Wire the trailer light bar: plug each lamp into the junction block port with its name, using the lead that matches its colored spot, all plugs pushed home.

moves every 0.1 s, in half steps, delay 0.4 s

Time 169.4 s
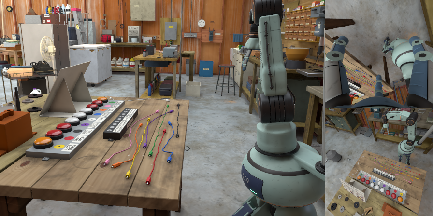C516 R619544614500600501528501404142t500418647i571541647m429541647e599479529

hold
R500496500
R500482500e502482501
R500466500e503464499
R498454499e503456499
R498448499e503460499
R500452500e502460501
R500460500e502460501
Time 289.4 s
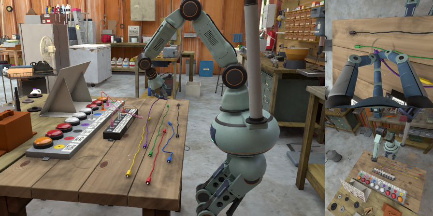C516 R500588634540588527457543421001t500495641i510502644m490501644e536475599

R420476472453488522500
R420480472453488522500
R420486472454490523500
R422496473455490526500
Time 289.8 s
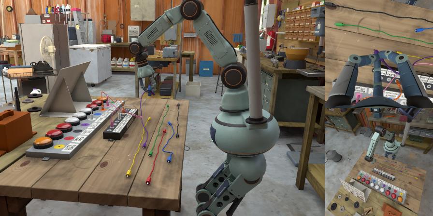C516 R482580627527596495461507408001t500495641i510502644m490501644e535476603

R428518475455492528500
R436544478459492530500
R452570486462494530500
R469586492466496526500
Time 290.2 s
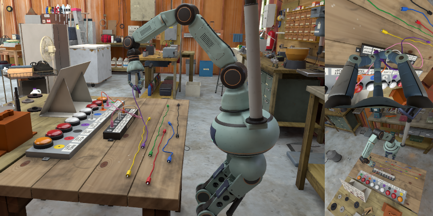C516 R464576620512593464472468409001t500495641i510502644m490501644e528483609

R485576497475496520500
R494558498484498514500
R499536497493500507500
R501520498
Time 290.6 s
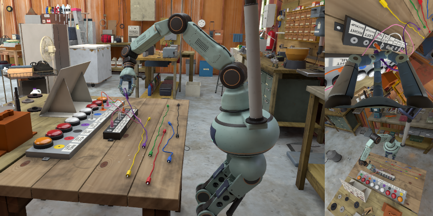C516 R453586616497581442485442420001t500495641i510502644m490501644e522491615

R502510501
hold
hold
hold
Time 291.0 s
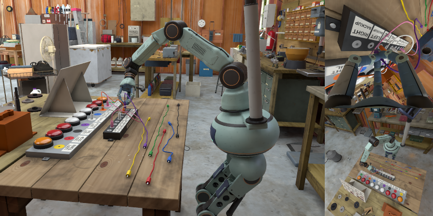C516 R451597615491575434492433426001t500495641i510502644m490501644e518500621

hold
hold
hold
hold
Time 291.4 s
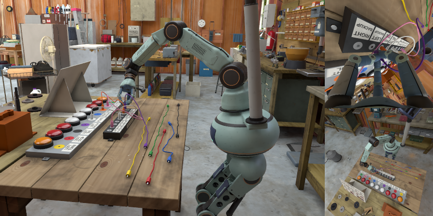C516 R451597616491575434492434426001t500495641i510502644m490501644e518500621

hold
R502504501
R503508502501500503500
R503510502
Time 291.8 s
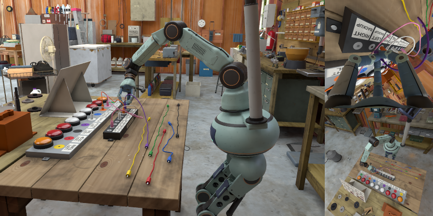C516 R451597616491575434492434426001t500495641i510502644m490501644e518500621

R502510501
R500510500
R500510500
R500512500t500517488m532486473
R500514500
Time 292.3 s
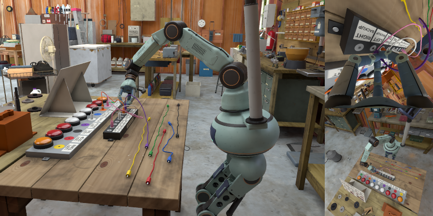C516 R451599616490575434493434425001t500495641i510502644m490501644e517501621

R500516500
R501518498
R499520497
R499520497
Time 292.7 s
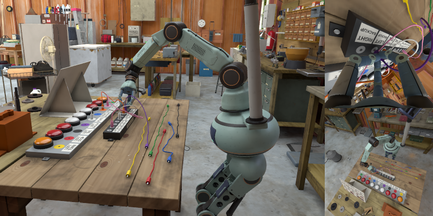C516 R451601616490575434493434426000t500496641i510502644m490502644e517502622

Rt500513491
hold
hold
hold
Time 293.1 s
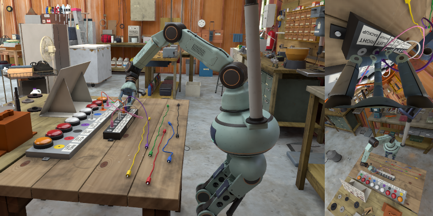C516 R451602616490575434493433426000t500499639i510503644m490503645e516503622

R501506498t500510493i472486476m529486476
R501502498t500498500i485493489m516494489
Rt500485506i502504500m498504500
Rt500480507i509508502m491508502
R502500501i510510503m490510503
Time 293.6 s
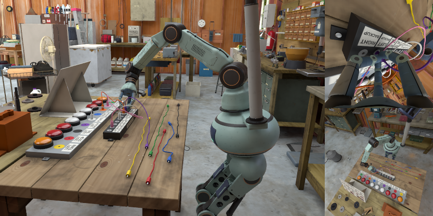C516 R451603616490575434493433426000t500499639i510503645m490503645e516503622

R500498500i511509503m490510503
R501494506t500493502i504503501m496504501
R501486513t500493502m499500500
R501476520t500493502i499499500m502498500
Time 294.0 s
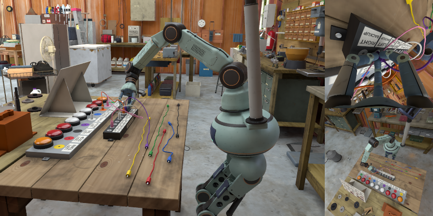C516 R452603616490575434493434426010t500487644i512505644m487504644e516503622

R504468524t500498501i499499500
R504460531499502497500t500501500
R506452535499506494500
R509428530497514486500t500502500
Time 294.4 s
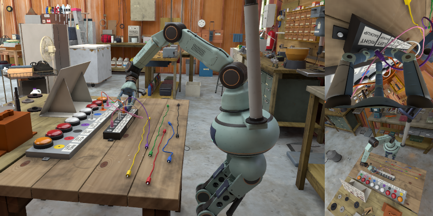C516 R452601618490575434493434425031t500478646i520512647m479513647e517502622

R512408515495522478500t500501500
R515408488495532468500
R516422460493540460500
R521444435491546456500
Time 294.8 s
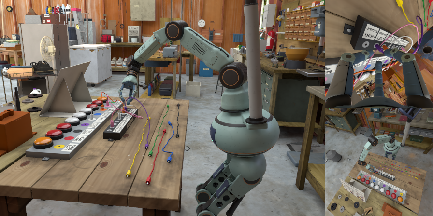C516 R453590625490575434488434426029t500477647i519511647m481511647e521498624

R525466421490548453500
R528486416491546451500
R531500413492546450500
R531508413492546450500
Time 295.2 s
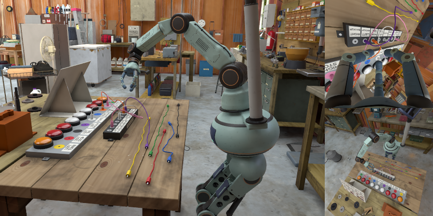C516 R457572620491574433452438438029t500478647i519511647m481511647e528487618

R529510414492548450500
R528510413494548451500
R529510411494546451500
R531508413492546450500
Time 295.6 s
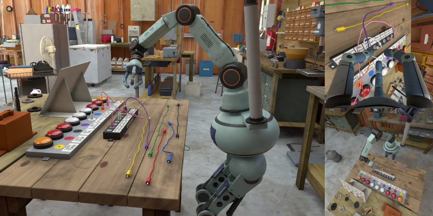C516 R463569601493572431415460466029t500478647i519511647m481511647e533479609

R529508414492546450500
R531510413495544449500
R531510413495544449500
R531514413493546448500
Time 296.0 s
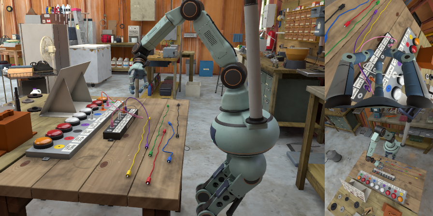C516 R469572581495570429400495503029t500478647i519511647m481511647e537474601

R528518416495544449500
R527530418496544447500
R525542421494544446500
R521554430493544448500
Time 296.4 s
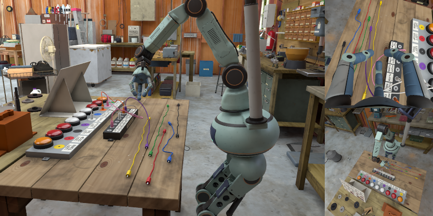C516 R476574561496568427413533536029t500478647i519511647m481511647e540471594

R519562438495544449500
R515570443497540450500
R514572452498534456500
R510560463499528468500
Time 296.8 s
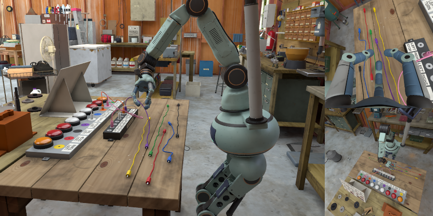C516 R482581543498566425449564557029t500478647i519511647m481511647e536474588

R507540474499518480500
R506520487499508490500
hold
hold
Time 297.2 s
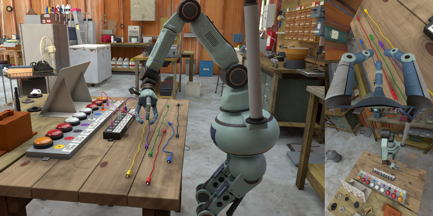C516 R485597531500564423492576564028t500478647i519511647m481511647e526481583

hold
hold
R499506487
R499514473500502500500
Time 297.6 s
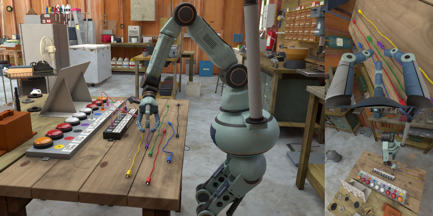C516 R486600529500564423501577564028t500478647i519511647m481511647e525483582

R497524460
R497530453
R499530461
R500528474
R499524483
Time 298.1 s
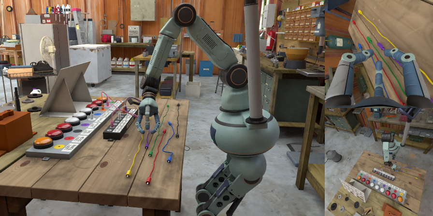C516 R485603525499564423501577564028t500478647i519511647m481511647e523485579

R499518490
R500512496
R499508497
hold
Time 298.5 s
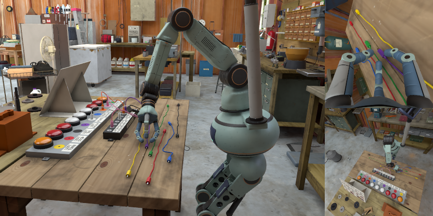C516 R485609517499564423501577564028t500478647i519511647m481511647e519490575

hold
R501504498t500506500i496499501m505498500
R501508498
R502508497t500506500i495498500m505498500
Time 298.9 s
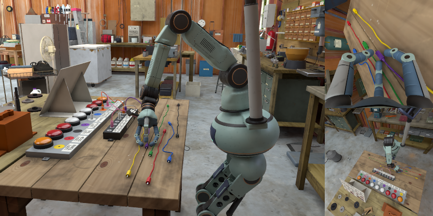C516 R485611516499564423501577564028t500478647i519510646m481511647e518491574

R502508497t500503498i495499498m505499498
R501510498t500511494i485494492m515493492
R501508498500500500500t500518490i477489485m523489485
R499506497t500519490i474489483m526488483
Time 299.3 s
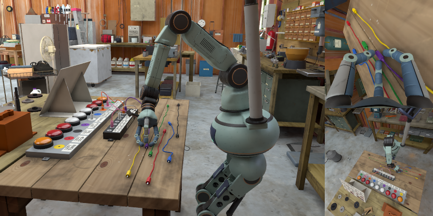C516 R485612516499564423501577564021t500482647i517508647m483508647e517492574

Rt500512494i478492486m522491486
Rt500510495i480493488m520492488
Rt500508496i481494489m519493489
R501504498t500510494i479493487m520492487
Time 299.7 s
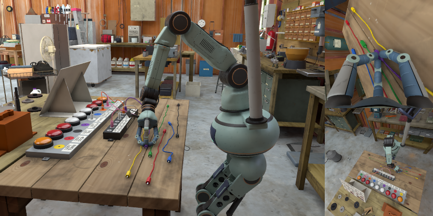C516 R485613516499564423501577564002t500494642i511501643m490502643e517493574

R501508498t500518488i470487477m530487476
R501510498t500519487i469487475m531486474
Rt500520486i469487474
hold
R498500499503498499500i468487474
R496488500502496501500
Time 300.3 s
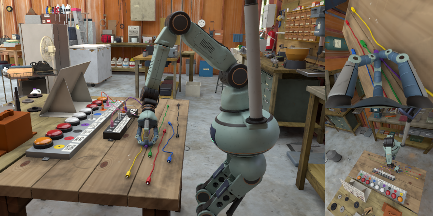C516 R485613516499564423501577564002t500494642i510501644m490501644e517493574

R491464503502492504500
R485440509503486507500
R478414512504480512500
R469396515507474514500
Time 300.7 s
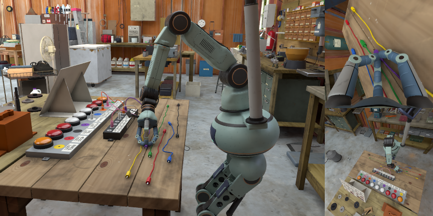C516 R484612516499564423500577564001t500495642i510501644m490502644e517492574

R455392526514470519500
R442402534520472520500
R427426546529478519500
R415452554534482517500
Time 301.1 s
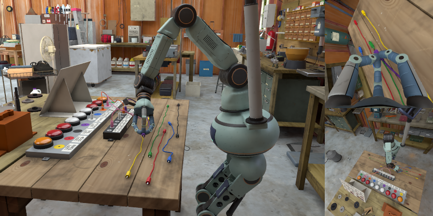C516 R480594519505567426484573566001t500495642i510501644m490502644e526482577

R411474557538486515500
R410486554542490513500
R414492552543492514500
R415494550545496515500
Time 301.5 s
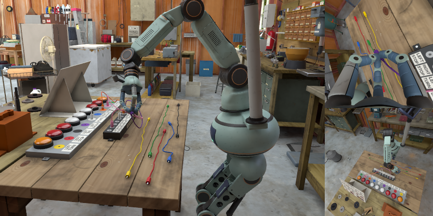C516 R465577529506582443462555575001t500495642i510501644m490502644e531478579

R418494549545500515500
R420496546547502516500
R424498544547504516500
R425500542546506518500
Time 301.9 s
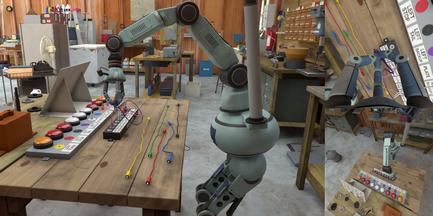C516 R448575540501595468454529584001t500495642i510502644m490502644e526482578

R427510543547510519500
R429524540547510519500
R436546532547508519500
R449568524547508516500
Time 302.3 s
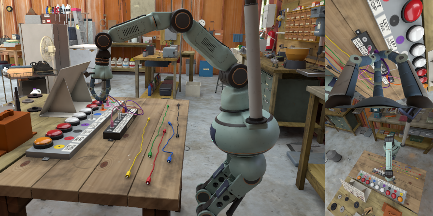C516 R430573552490599502455494589001t500496642i510502644m490502644e519490573

R464586512546506513500
R477592502541502510500
R488582500531500508500
R494560498520498506500
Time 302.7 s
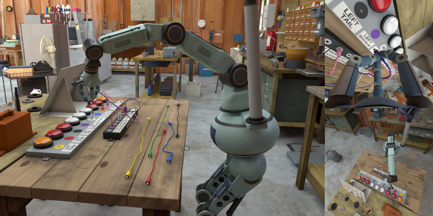C516 R414581563478589541466454582001t500496642i510502644m490502644e508509563

R498536499
R501520498503500499500
R501510498
hold
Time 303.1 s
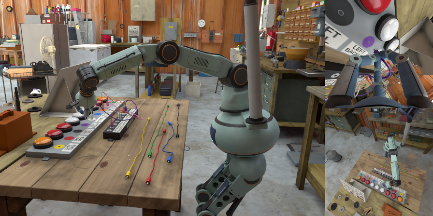C516 R410597564474575560471434569001t500496642i510502644m490502644e504526556

hold
R502502501
hold
hold
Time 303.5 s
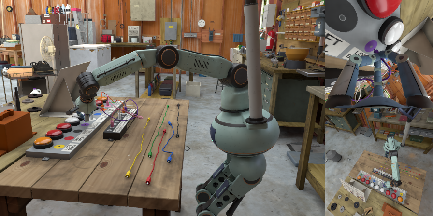C516 R410599564474575561471433569001t500496642i510502644m490502644e503528556

R499504494
R499506490502500501500
R501508491
R501508498
